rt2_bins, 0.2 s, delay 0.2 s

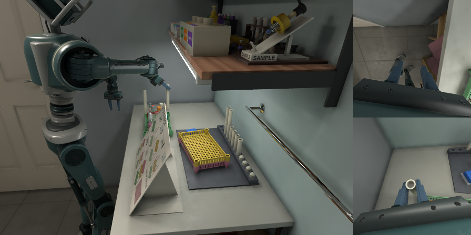R 614 50 215, 71 -19 -68, -26 -97 0, 20. L 331 270 62, 0 0 -100, 70 -71 0, 46. Base. Camera -150 -1090 670, 53 73 -44, 81 -59 0

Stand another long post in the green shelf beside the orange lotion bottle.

0 128 128 122 128 127 128 255 128 128 128 128 128 128 149 128 128 128
